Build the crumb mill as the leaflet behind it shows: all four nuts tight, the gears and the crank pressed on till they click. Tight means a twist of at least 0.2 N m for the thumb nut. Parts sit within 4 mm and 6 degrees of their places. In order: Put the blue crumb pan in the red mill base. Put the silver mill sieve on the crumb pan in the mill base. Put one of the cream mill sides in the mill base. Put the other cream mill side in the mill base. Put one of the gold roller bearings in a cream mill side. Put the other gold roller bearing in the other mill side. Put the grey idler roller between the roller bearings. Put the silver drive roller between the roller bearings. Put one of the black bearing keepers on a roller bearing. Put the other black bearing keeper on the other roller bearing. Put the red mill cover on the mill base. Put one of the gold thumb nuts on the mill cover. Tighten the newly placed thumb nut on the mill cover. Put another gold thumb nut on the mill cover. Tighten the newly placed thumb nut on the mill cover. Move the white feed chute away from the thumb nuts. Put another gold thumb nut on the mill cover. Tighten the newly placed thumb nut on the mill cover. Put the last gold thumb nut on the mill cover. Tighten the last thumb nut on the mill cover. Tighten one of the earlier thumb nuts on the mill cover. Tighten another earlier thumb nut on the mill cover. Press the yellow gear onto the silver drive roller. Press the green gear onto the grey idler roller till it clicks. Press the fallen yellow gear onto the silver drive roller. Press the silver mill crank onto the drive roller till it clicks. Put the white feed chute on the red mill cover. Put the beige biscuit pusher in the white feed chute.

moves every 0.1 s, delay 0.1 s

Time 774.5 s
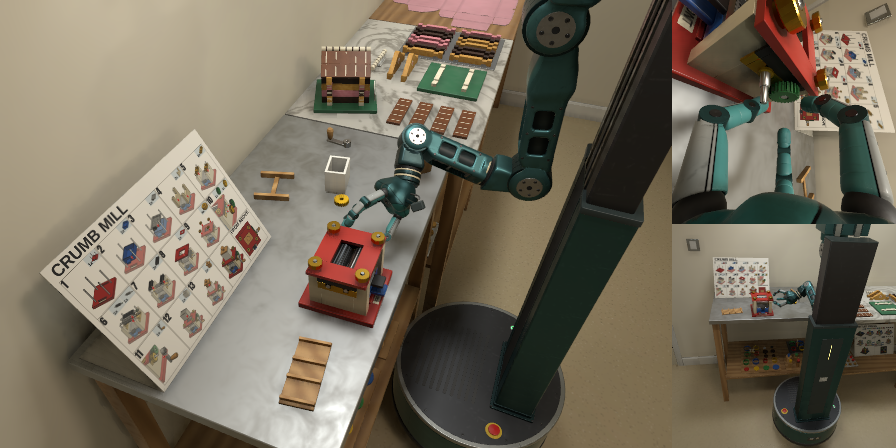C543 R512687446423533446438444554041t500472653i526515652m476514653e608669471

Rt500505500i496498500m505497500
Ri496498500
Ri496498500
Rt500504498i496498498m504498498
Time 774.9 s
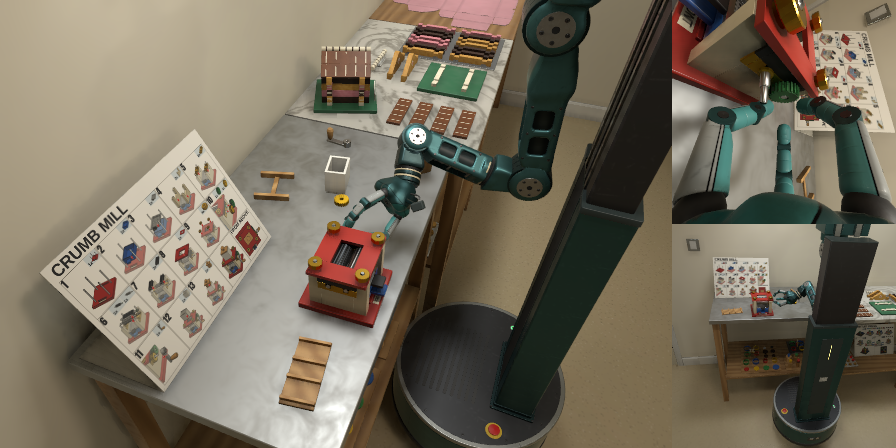C543 R512687446423533446438444554030t500477653i521512652m480511653e608669471

R499500499t500501500i498499500m501500500
R499500497
R499500496
R499500497
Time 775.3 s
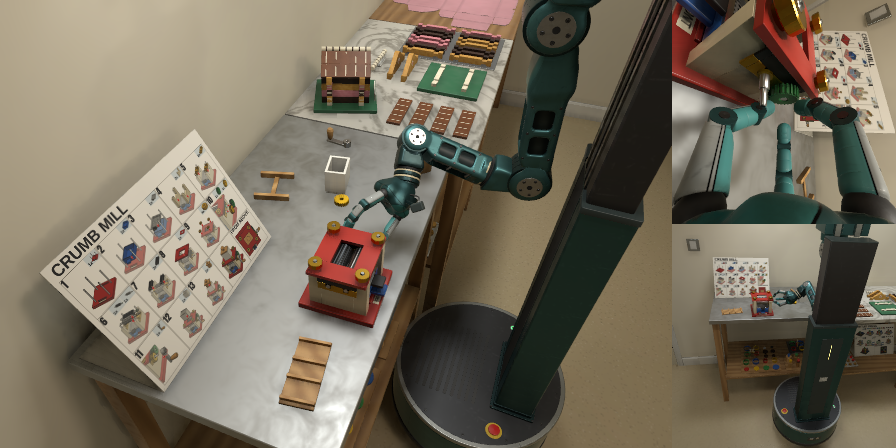C543 R511687445423533446438444555027t500478653i519511652m481511653e608669471

R499500497
R499500496
R498500495
R498501494t500500499
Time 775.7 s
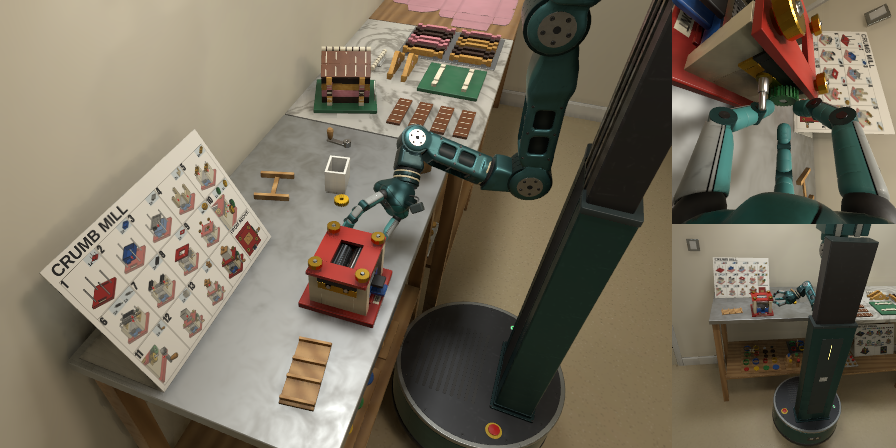C543 R511687444423533446438444555027t500478653i518510652m481511653e608669471

hold
Ri502501502
hold
hold
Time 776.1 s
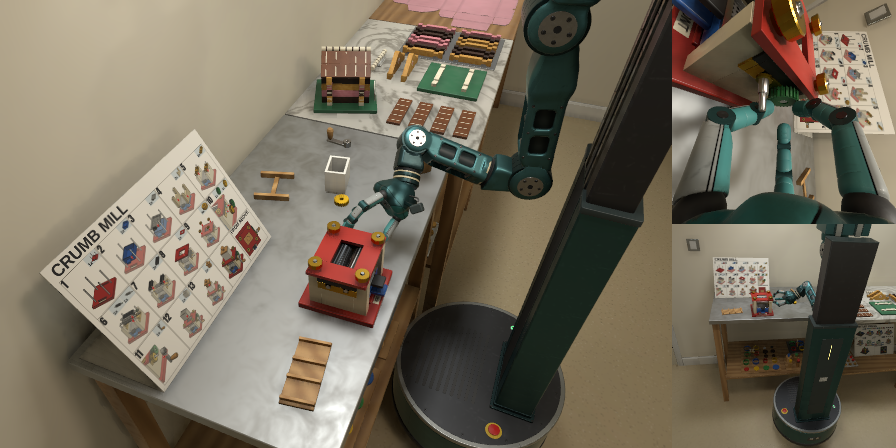C543 R511687444422533446438444555027t500478652i517510651m481511653e608669471

R499500497i503502503
R500501499
R501501501t500501500i504502502
R501501502t500498500i507504502m497502500
R500500502t500492500i513507501m492504500
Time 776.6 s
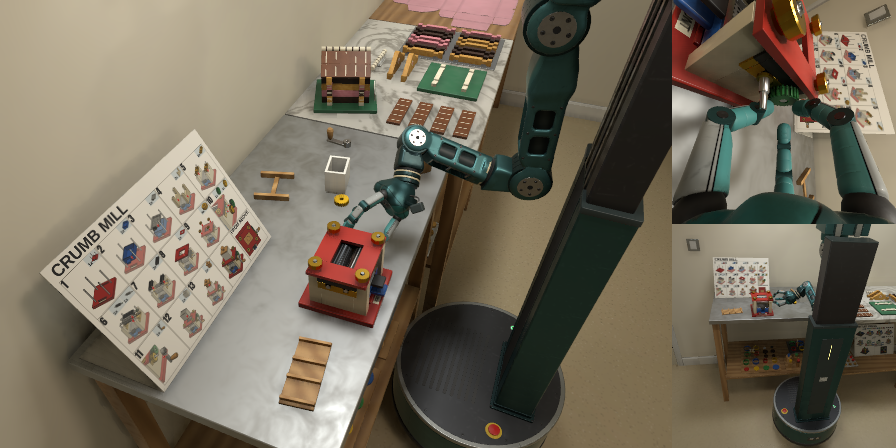C543 R511687445423533446438444555027t500478652i518511653m481511653e608669471

Ri513508501
Ri510506500
Rt500498500i501500499
Ri497498499
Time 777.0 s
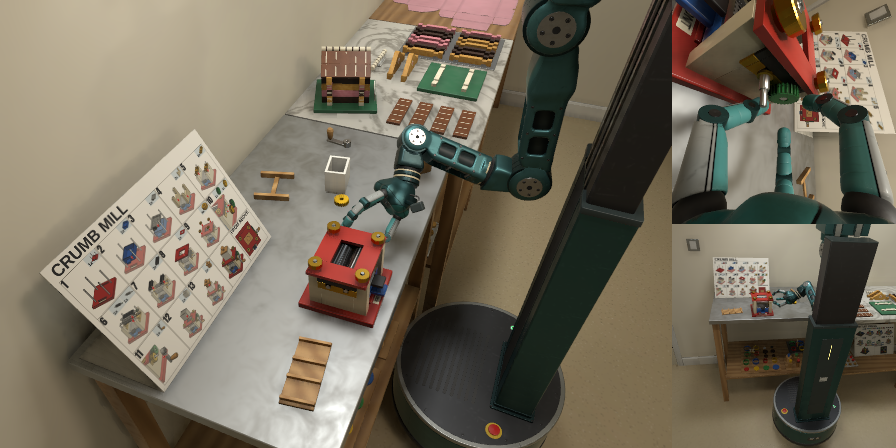C543 R511687445423533446438444554047t500470652i531518654m474515653e608669471

Ri496498499
R500500498
R500500496
R500500495
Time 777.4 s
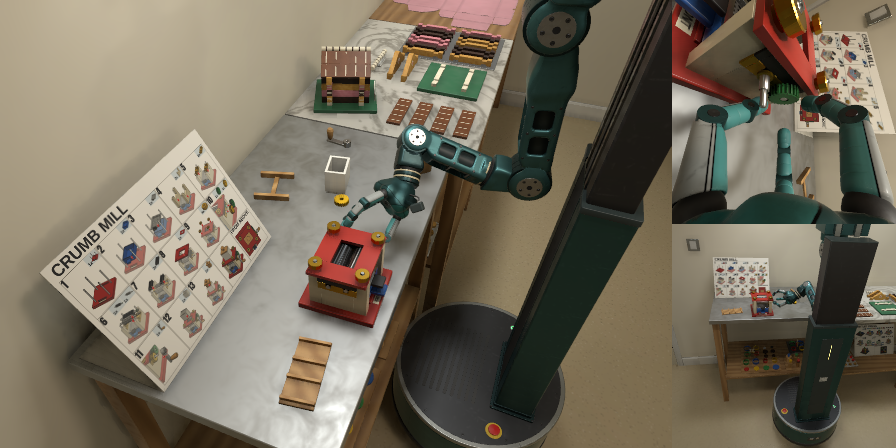C543 R511687445423533446438444554045t500469652i527516653m473515653e608669471

R500500496t500502500i498499500m503498500
R500499497t500508500i493496500m505497500
R500499497t500509500i491495500
Rt500501500i499499500m505497500
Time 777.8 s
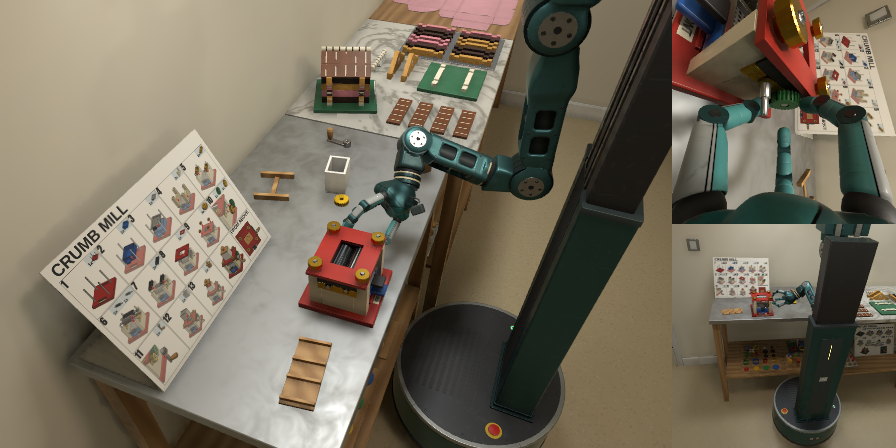C543 R511686443423533446438444555038t500473653i524514653m477513653e609669471

Rt500502499i498499499m502499499
Rt500508497i490494496m509495496
Rt500515494i482490492m515491492
Rt500519492i477487488m519489489
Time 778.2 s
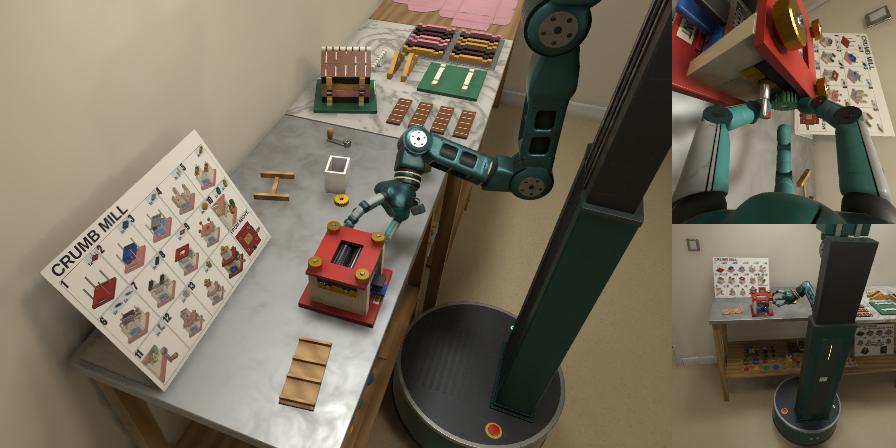C543 R512686443423533446438444555031t500474652i523513652m483510650e609669471

Rm513492492
Rt500515494i479488490m504497498
Rt500510496i485491493m494503504
Rm493504505
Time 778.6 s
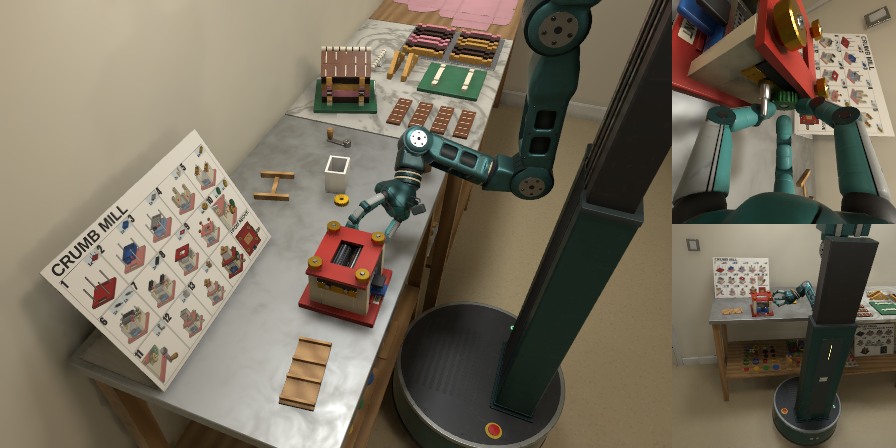C543 R512686443423533446438444554015t500480651i521512652m498501643e609669471

R499501499t500508497i485491493m496502503
R499501500t500509496i484491492m501500500
R500501502t500510496i483490491m503498498
R500501503i482489491
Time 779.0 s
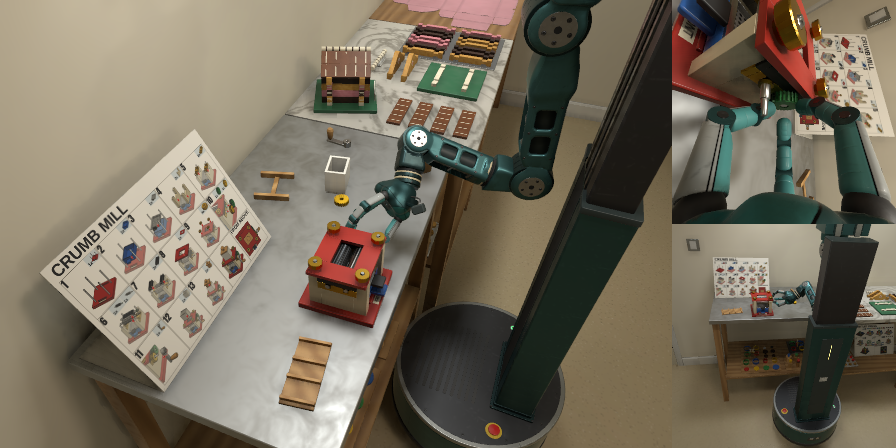C543 R512686443423533445437444554019t500480651i521512652m493504646e609669471

Rt500512495i481489490m503498498
Rt500513494i480488489m503498498
hold
Rt500512494i481489490m501500500
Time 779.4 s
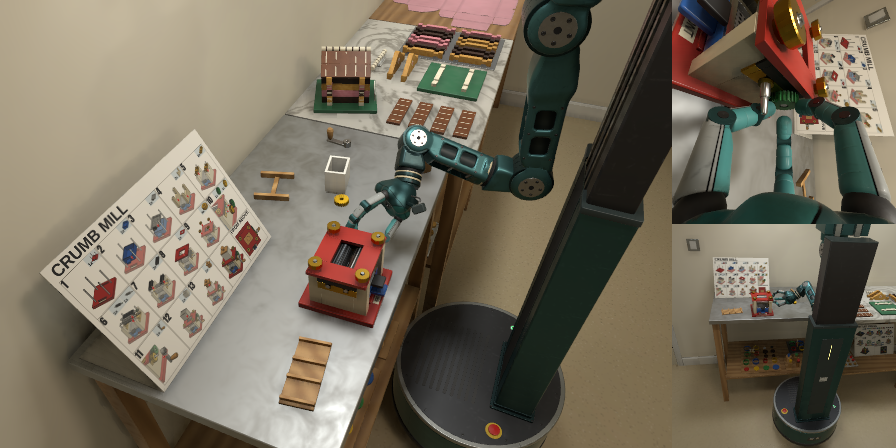C543 R512686444423533445438444554016t500479651i521512652m496502644e609669471

Rt500511495m499501501
Ri482490491m498501501
Rm498501501
R500501503i483490492
R500501504
R500501504i483490491
hold
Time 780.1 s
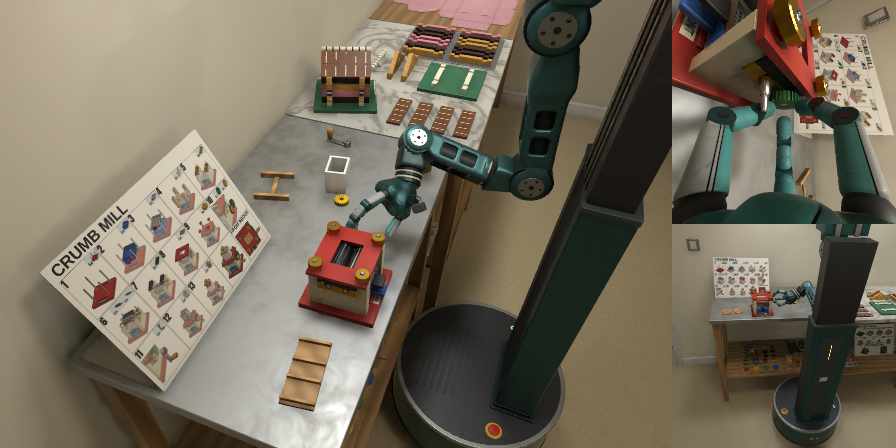C543 R512686444423533445438444554017t500479651i521512652m495503645e609669471

hold
hold
R500501502
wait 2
R499501500
R498501497t500510496i484491492m499501501
Rt500505497i489493494m494503503
R498502499t500497500i498499498m485508506
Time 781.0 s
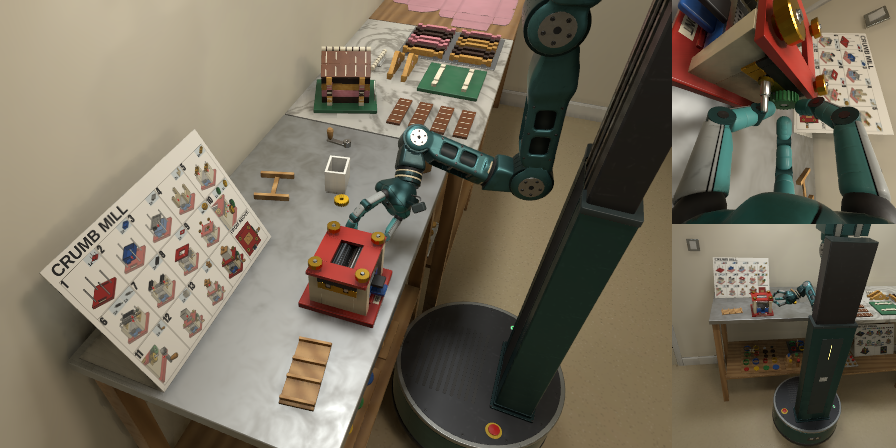C543 R512686444423533445438444555017t500479651i521512652m495503645e609669471

Rt500491501i505503500m480511506
R499502501t500490502i506504501m484509505
R500501503t500490502i506504502
R500500504t500496500i505503501
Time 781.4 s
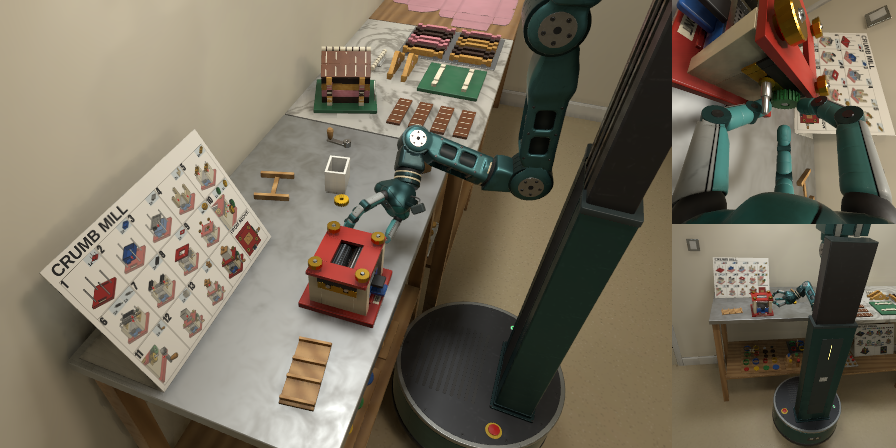C543 R512687444423533446438444555041t500471652i525514652m476514652e609669471

R500500505t500499500i501501500m498501500
R501500504t500501500
Ri499499500
R500500501t500501500
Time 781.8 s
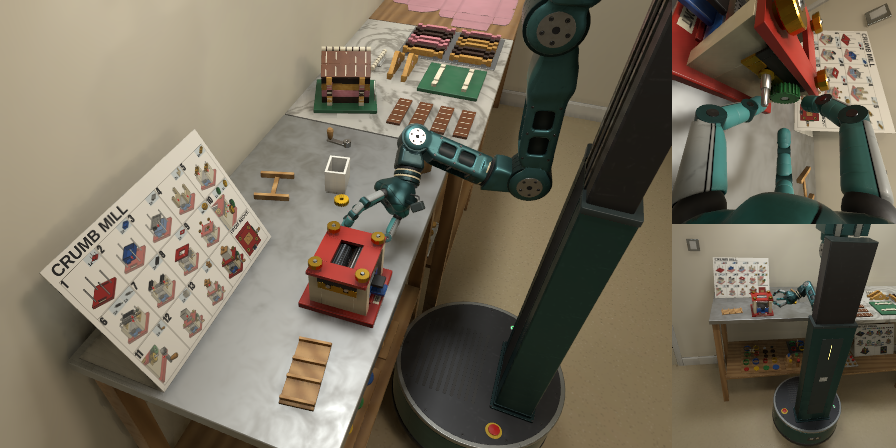C543 R512687446423533446438444554046t500469653i527516653m473515652e608669471

Rt500503500i497499500m502499500
Rt500505500i495497500m504498500
Rt500505500
Rt500505500i495497500m504498500
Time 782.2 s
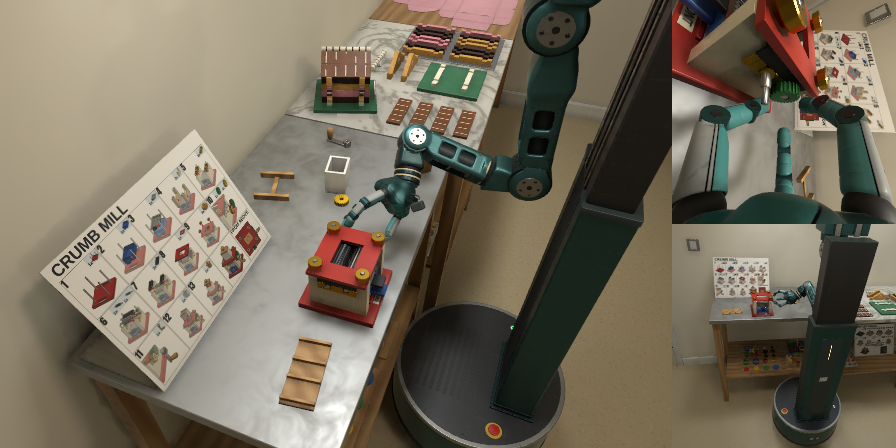C543 R512687446423533446438444554038t500473653i523514653m476514652e608669471

Rt500505500i496498500m504498500
Rt500501500i499499500m501500500
Rt500505498i493496497m506496498
Rt500501500i499499500m502499500
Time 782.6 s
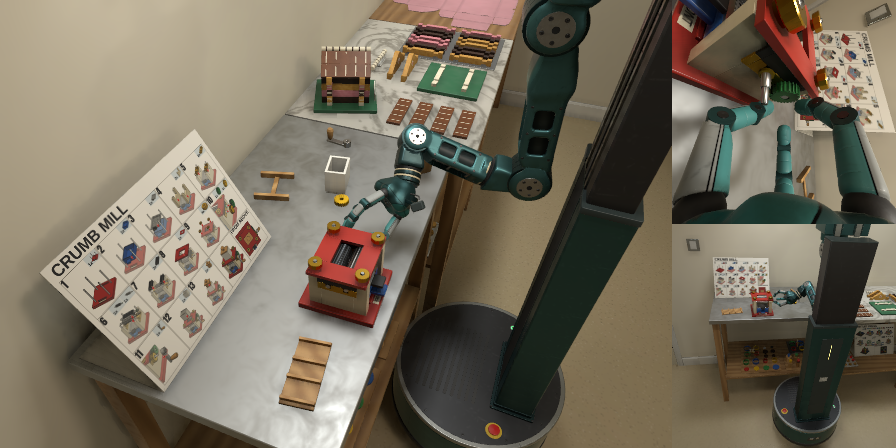C543 R512687446423533446438444554029t500478652i519511652m480512652e608669471

Rt500503499i496498499m503498499
R500500499t500506498i493496497m507496497
R499500497t500499501i501501501m499500501
R499500496
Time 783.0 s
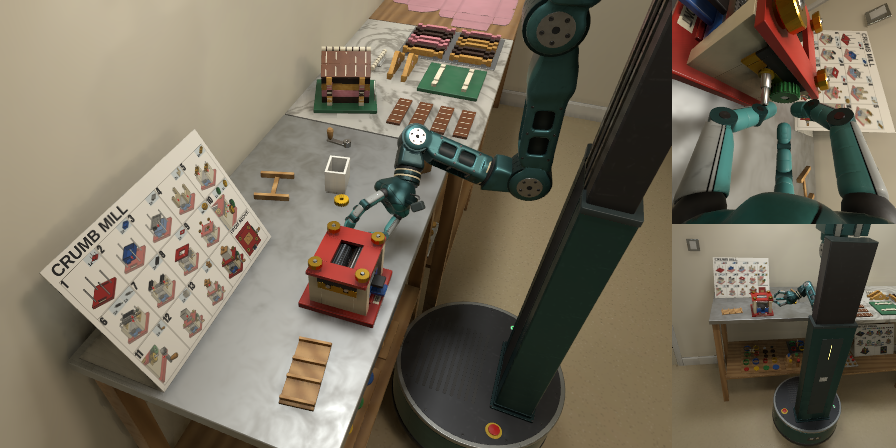C543 R512687445423533446438444555018t500482651i514508650m485509650e608669471

R499500496i505503502
R499500497t500498500
R498499496
R498499495t500497501
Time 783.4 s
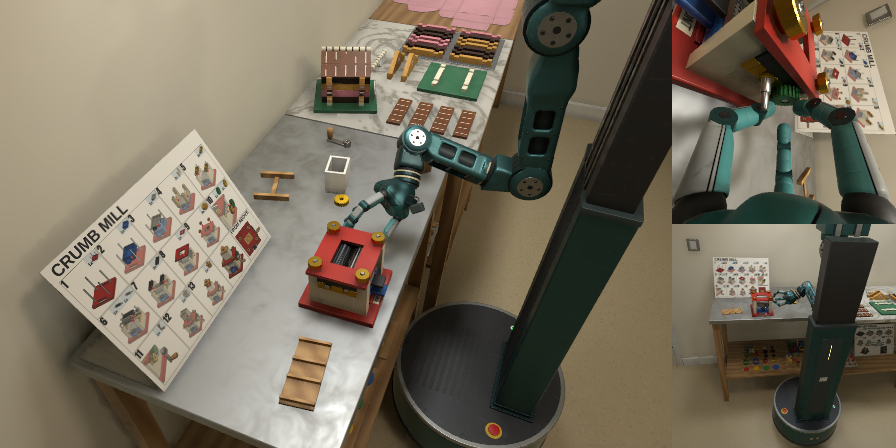C543 R511687445423533446438444555026t500480651i518510652m481511653e608669471

R498499495
R498499494t500496502i502501501
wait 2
R498500497t500495502
R499499499
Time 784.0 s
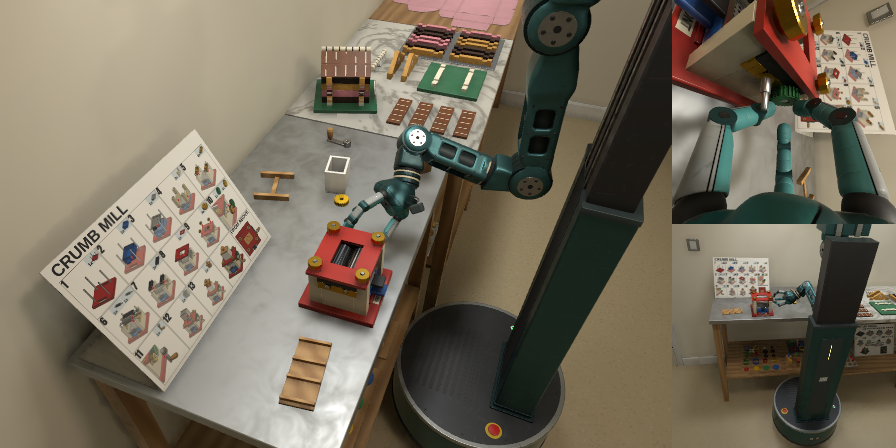C543 R511687445423533446437444554026t500480652i518510652m481511653e608669471

R500499500t500494502i503502501
R501500502t500492502i505503501m497501500
Rt500485502i510506501m493504500
Rt500492500i508505500m493504500
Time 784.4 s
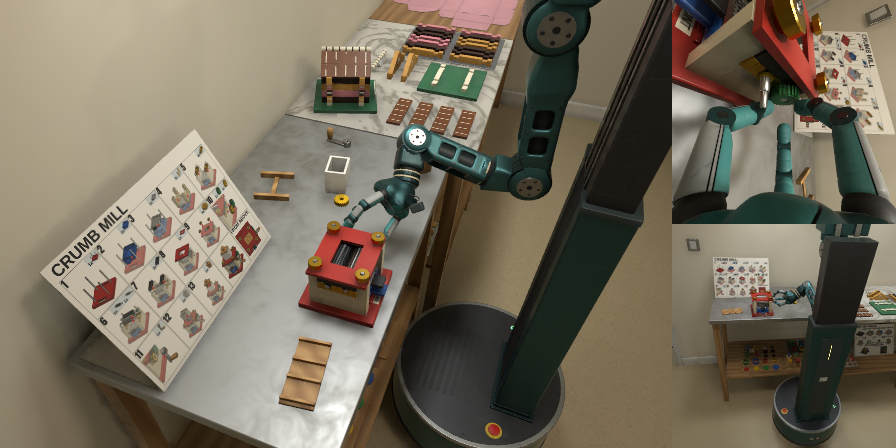C543 R511687445423533446438444554034t500473654i522512653m480512653e608669471

Rt500498499i504502500
hold
Rt500502499
hold
R500500498
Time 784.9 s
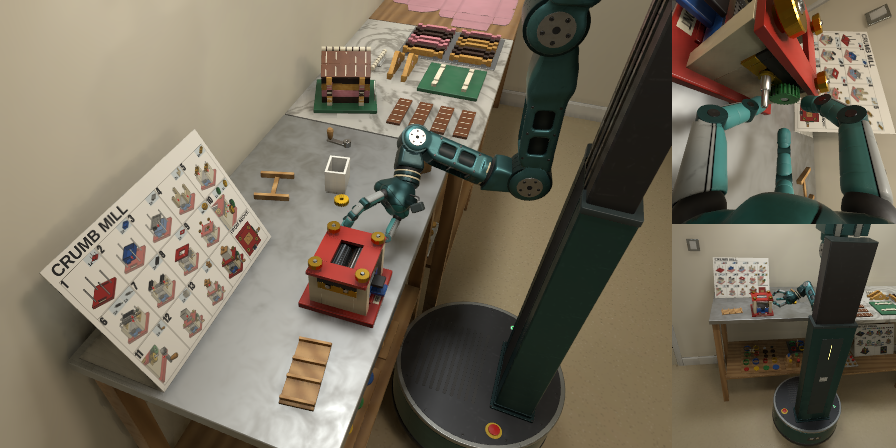C543 R512687445423533446438444554045t500469652i527516653m474515653e608669471

R500500496
R499499496
R499499496t500502500i496498499m503498500
R500499497t500508500i494497499m505497500
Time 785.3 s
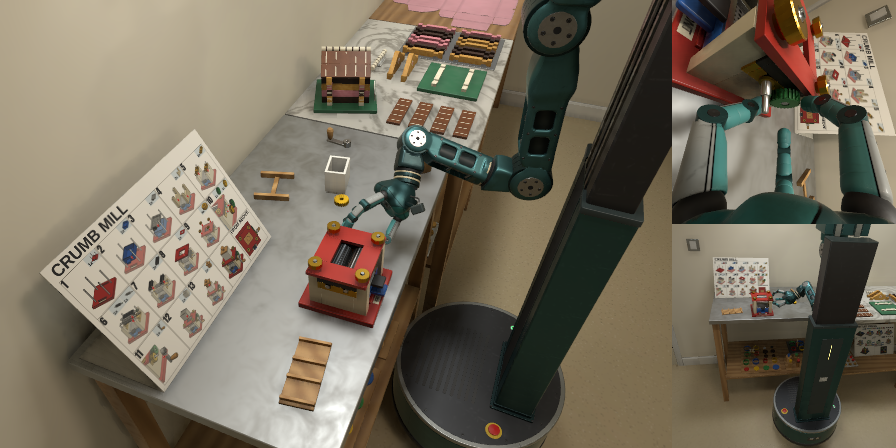C543 R511687443423533446438444555044t500470652i526515653m474515653e608669471

R500500497t500510500i495497500
R500500498t500505500i499499500m505497500
Rt500501500m501499500
Rt500507497i490494496m508495496
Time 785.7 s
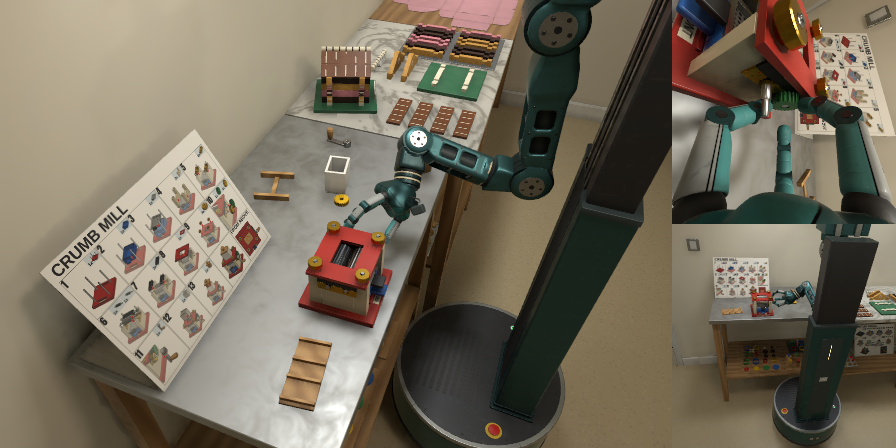C543 R512686443423533446438444555035t500475653i524514653m480512653e609669471

Rt500514494i482490492m515491492
Rt500518491i477487488m520489488
Rt500516493i480489490m512493493
Rt500514494i482490491m503498499
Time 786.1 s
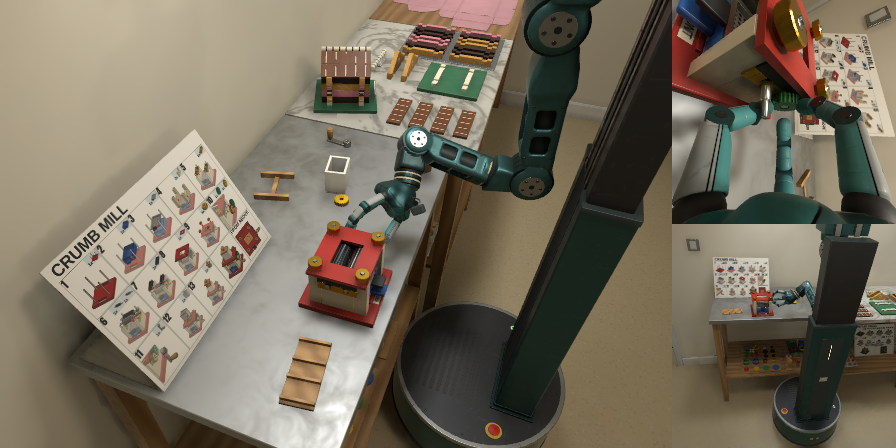C543 R512686443423533446438444555016t500480650i522512652m497502643e609669471

Rt500507498i487492494m494503505
Rt500508497i486492493m495503504
R499501500i484491492m498501501
R499501501t500509496i483490492m502499499
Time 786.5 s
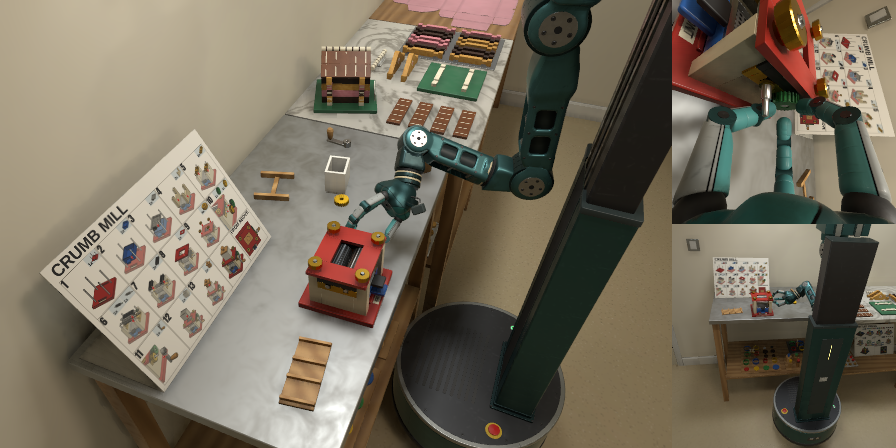C543 R512686443423533445437444554019t500480651i521512652m493504646e609669471

R500501502t500511495i483490491m503498498
R500501503i482489491m503498498
hold
hold
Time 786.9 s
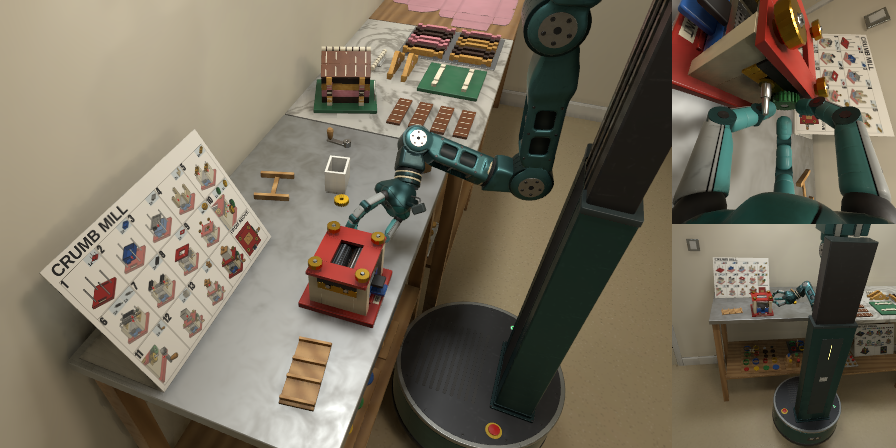C543 R512686444423533445438444554016t500480651i521512652m496502644e609669471

hold
R500501503
R501501504i483490491m499501500
hold
R500501502t500510495m499501501
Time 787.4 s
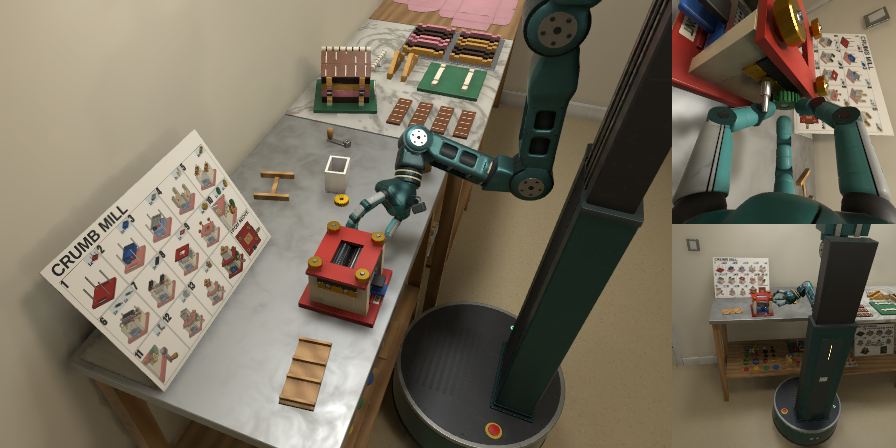C543 R512686444423533445438444554016t500480651i521512652m496502644e609669471

Rt500511495
Ri482490491m501500500
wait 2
R499501500
R499501499
R498501497i483490491m499500500
R498501496t500508496i486492493m497502501
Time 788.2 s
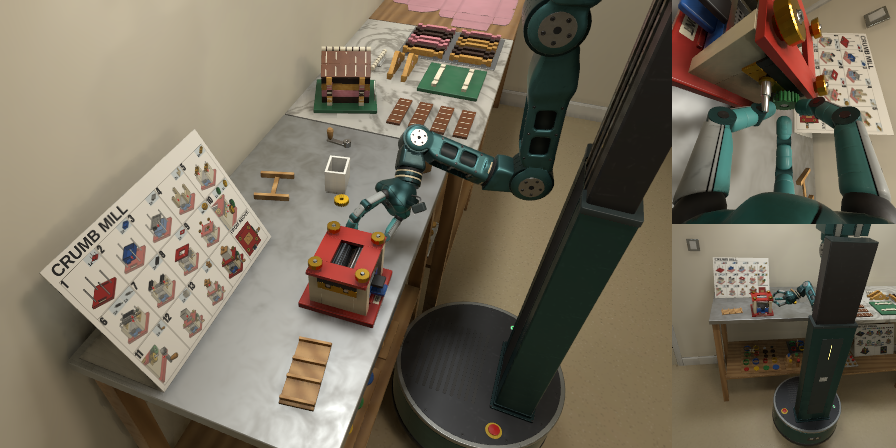C543 R512686444423533445438444555016t500480651i521512652m496502644e609669471

Rt500509496i485491493m498501501
Rt500511495i483490491m501500500
Rt500512494i481489490m503498498
hold
hold
